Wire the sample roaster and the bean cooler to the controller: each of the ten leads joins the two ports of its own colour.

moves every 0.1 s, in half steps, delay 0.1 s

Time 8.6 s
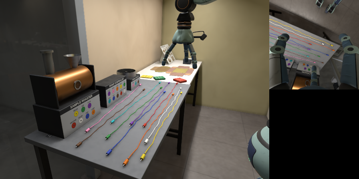C520 R554544453500600500449500414142t500418647i571541647m429541647e626461405

hold
B501499500
B505495501
B510490503
B516485504
B521481505
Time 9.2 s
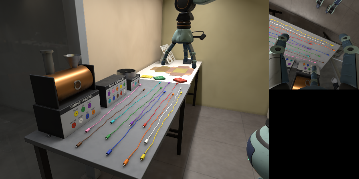C520 R553544456499600500449500414142t500418647i571541647m429541647e624461411

B525477506
B528474507
B532470508
B535468508
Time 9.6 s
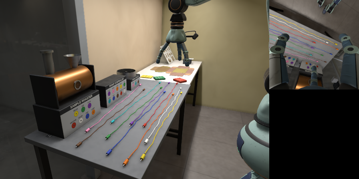C520 R548544469499600500451500413142t500418647i571541647m429541647e620461426

B538466509
B539464509
B540463510
B540462510
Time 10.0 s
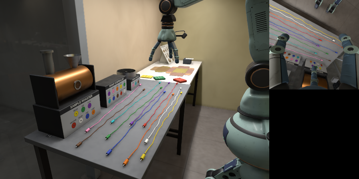C520 R540544485500600500453500412142t500418647i571541647m429541647e614461442

B539464509
B539464509
B537466509
B535468509
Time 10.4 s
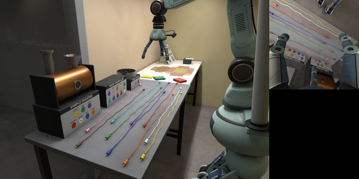C520 R530544507500600500456500410142t500418647i571541647m429541647e604461468

B532471508
B528474507
B523478505
B519482504
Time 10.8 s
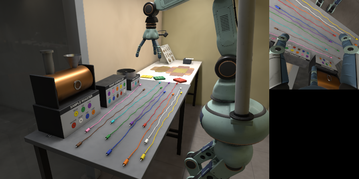C520 R522544522500600500458500409142t500418647i571541647m429541647e598461484

B514487504
B509491503
B504496501
hold
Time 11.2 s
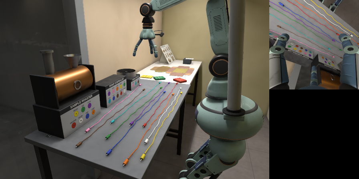C520 R519544529500600500458500409142t500418647i571541647m429541647e596461489

hold
hold
hold
hold
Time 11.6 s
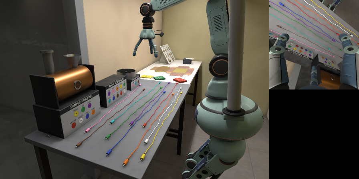C520 R519544528500600500458500409142t500418647i571541647m429541647e596461489

hold
hold
hold
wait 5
R495508497497504501500t500503500i497498500m503498500
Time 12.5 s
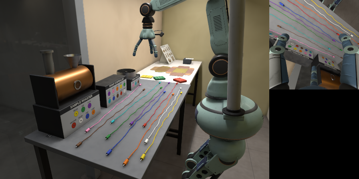C520 R519544528500600500458500409142t500418647i571541647m429541647e596461489

R489516491496508500500t500512500i490494500m510494500
R486522489496508500500i490494500m510494500
R483524486494510501500t500510499i491495499m509495499
R479528484493514500500t500506500i491495500m509495500
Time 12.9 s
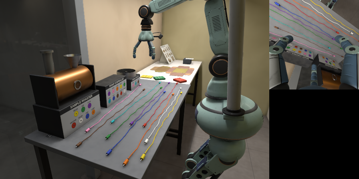C520 R517548526499600497453497412121t500431647i559534647m441534647e593462491

R476534482491516499500t500505500i490495500m510495500
R474538481490516501500t500505500i490494500m510494500
R475540479490518501500t500507500i490494500m510494500
R474540478490518501500t500508500i490494500m510494500
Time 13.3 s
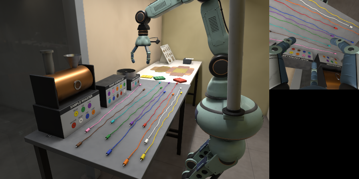C520 R511556521499599490442491419098t500438647i548527647m452527647e587464493

R474540478488518500500t500508500i490494499m510494499
R472540477488518500500t500508500i490494495m510494495
R474540478490518501500t500509500i490494491m510494491
R474540478489518502500t500509500i489494488m511494488
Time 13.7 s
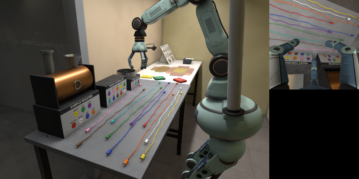C520 R505565516498598482431485429071t500449647i534520642m466520642e580467495

R474540478489518502500t500511495i490494491m510494491
R474540478490518501500t500512491i491495495m509495495
R474540478490518501500t500512488i492495498m508495498
R474542478490520501500t500512491
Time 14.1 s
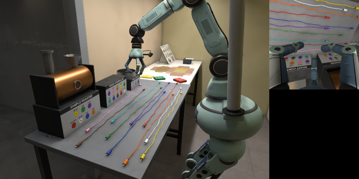C520 R500573512495597476424481438046t500462640i524514633m476514633e576469497

R474542478488520500500t500509495i495497500m505497500
R474540478488518500500t500507498i495498500m505498500
R474540478489518502500t500505499i496498500m504498500
R474540478489518502500t500504500
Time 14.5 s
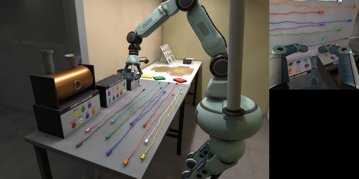C520 R494583506490594468415476454027t500475633i517510633m483510633e567474499

R475540479490518501500t500507500
R474542478490518501500t500503499i498499498m502499498
R475542477490518501500t500504500i500499500m500499500
R475542477490518501500t500501499i497498499m503498499
